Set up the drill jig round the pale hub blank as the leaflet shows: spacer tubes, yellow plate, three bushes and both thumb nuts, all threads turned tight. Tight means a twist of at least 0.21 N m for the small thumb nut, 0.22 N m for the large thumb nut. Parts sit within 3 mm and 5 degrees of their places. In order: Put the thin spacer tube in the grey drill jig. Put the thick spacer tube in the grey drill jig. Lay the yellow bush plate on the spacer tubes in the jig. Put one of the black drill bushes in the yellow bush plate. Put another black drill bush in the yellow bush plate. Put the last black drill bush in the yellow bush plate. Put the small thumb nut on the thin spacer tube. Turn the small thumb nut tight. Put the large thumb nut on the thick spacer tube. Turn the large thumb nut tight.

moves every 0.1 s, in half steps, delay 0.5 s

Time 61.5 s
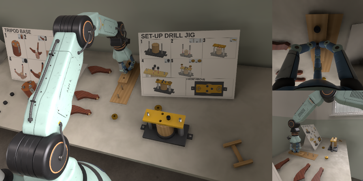C548 R446715474501600500565500424011t500486647i512506646m488507646e430600406

R499450494503500501500t500508496i490495495m510494495
R500434479509500500500
R500418459516500496500m511494494
R502412439524498493500i490494494
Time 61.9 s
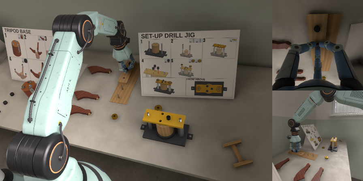C548 R446713474501600500565500424011t500486646i512506646m488507646e430599406

R506418425530498492500
R515424416531500489500
R523432411528500489500
R534438405520500491500
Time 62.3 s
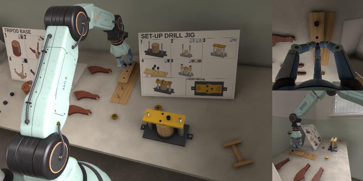C548 R446701471501600505565503424011t500486646i512506646m488507647e429589401

R545448401507502492500
R556458400498502492500
R560468399494500494500
R564480397492500493500
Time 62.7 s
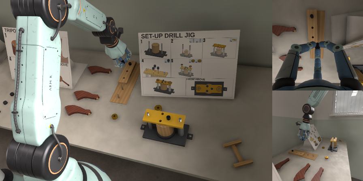C548 R448683456509596528566515427011t500487646i512506646m488507646e427563382

R566492396488502495500
R567502398481502499500
R564510402473502506500
R561518404470502512500
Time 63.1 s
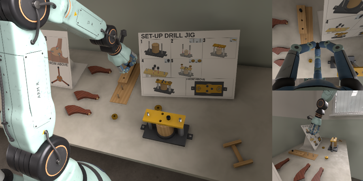C548 R459672434515593534567516428011t500486646i512506646m488507646e425549362

R562526406468500516500
R558538415470500517500
R549550424478500517500
R537556443485500513500
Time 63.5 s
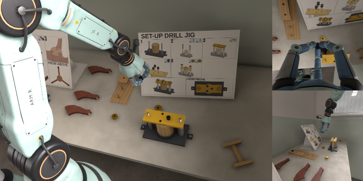C548 R473670412517595525567508426011t500486646i512506646m488507646e426544351

R521554468
R508538489
R501518497
hold
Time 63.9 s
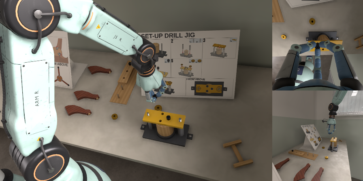C548 R484677392505600506566501425011t500486646i512506646m488507646e435547353

hold
hold
hold
R500504500
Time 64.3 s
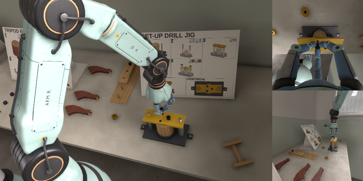C548 R488686385500600501566500425011t500486646i512506646m488507646e445552357

R499508498
R499508498
R500508500
R500508500
R500510500
R500510500
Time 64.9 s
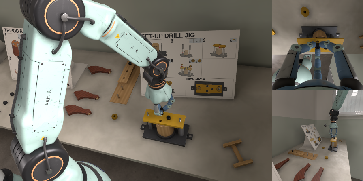C548 R488687385501600501566500425011t500486646i512506646m488507646e445553357

R500510500
R500510500
R500508500
hold
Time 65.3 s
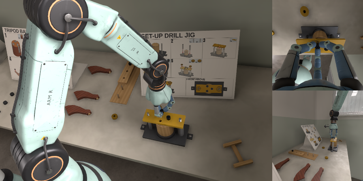C548 R488689385501600501566500425011t500486646i512506646m488507646e446554358

Rt500508496i491494495m511493494
hold
hold
R500500500500498500500t500504498i495497498m505496497
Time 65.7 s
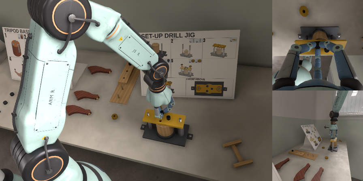C548 R488691385501600501566500425011t500487646i512506646m488507646e447555359

R500500500500496500500t500501500i499500500m501500500
Rt500498500i502501500m498501500
R500498500500502500500t500496500i503502500m496502500
R500492500500504500500t500494500i505503500m494503500
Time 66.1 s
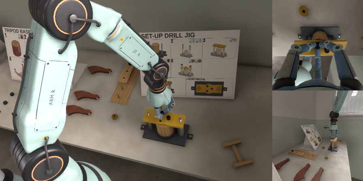C548 R488692385501600501566500425011t500486646i512506646m488507646e448555359

R500486500t500495500i505503500
R499476498i503502500
R500466500
R495450507500498500500
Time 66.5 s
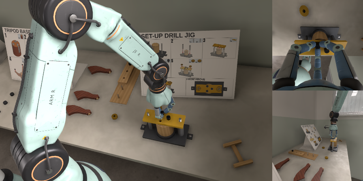C548 R488691385501600501567500426014t500485647i513507647m487508647e448555359

R488440520503494496500
R474440544508486491500
R461446566514480485500
R453458579521478481500
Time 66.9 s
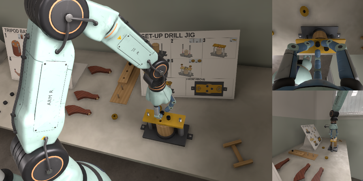C548 R488688385501600501566500425025t500479646i518510647m482510647e446553357

R450472586523476480500
R449482589524472482500
R448488591522470483500
R448496596518470487500
